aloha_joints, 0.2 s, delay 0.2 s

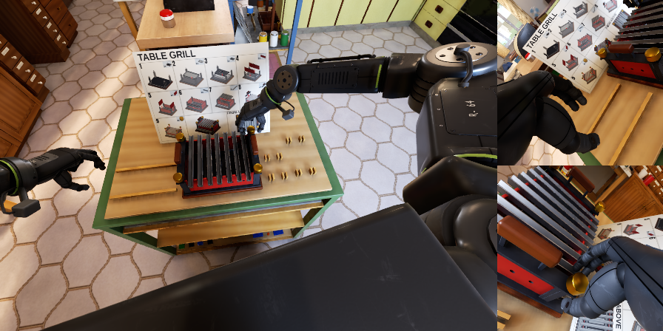R joints 87 50 -109 94 114 -39 -45, 520 -160 128, 0 -1 -100, 28 96 -1, 37, tips 12 15 104, 20 64 105, 5 64 106, -8 33 55, -18 33 50. L joints 101 86 -113 130 73 -39 14, 433 258 214, 9 -6 -99, -81 58 -11, 40, tips 13 -13 104, 20 -66 105, 5 -66 105, -9 -34 55, -18 -32 50. Torso joints 731. Base. Head -18 59. Camera 117 -21 625, 48 -16 -86, -31 -95 0
[1.770, 1.503, -1.967, 2.271, 1.277, -0.672, 0.252, 0.50, 0.013, -0.013, 0.104, 0.020, -0.066, 0.105, 0.005, -0.066, 0.105, -0.009, -0.034, 0.055, -0.018, -0.032, 0.050, 1.521, 0.867, -1.900, 1.632, 1.982, -0.683, -0.790, 0.46, 0.012, 0.015, 0.104, 0.020, 0.064, 0.105, 0.005, 0.064, 0.106, -0.008, 0.033, 0.055, -0.018, 0.033, 0.050, 0.731, 0.000, 0.000, 0.000, -0.313, 1.035]

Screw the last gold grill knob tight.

[1.770, 1.505, -1.967, 2.273, 1.276, -0.673, 0.254, 0.50, 0.012, -0.013, 0.104, 0.020, -0.066, 0.105, 0.005, -0.066, 0.105, -0.009, -0.034, 0.055, -0.018, -0.033, 0.050, 1.416, 0.768, -1.736, 1.410, 2.168, -1.045, -1.356, 0.46, 0.012, 0.015, 0.104, 0.020, 0.065, 0.105, 0.005, 0.064, 0.106, -0.009, 0.034, 0.054, -0.017, 0.033, 0.049, 0.732, 0.000, 0.000, 0.000, -0.313, 1.035]
